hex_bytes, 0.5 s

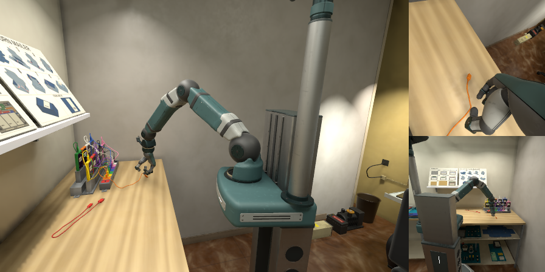R -343 441 1048, -56 78 -29, 62 62 48, 13, tips 17 28 106, 17 67 108, 6 43 74. Base. Camera 501, 1 20 98, 100 -3 0

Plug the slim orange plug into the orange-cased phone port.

8A289E7687BD4AD001DE4800800800800800800800800800800800800
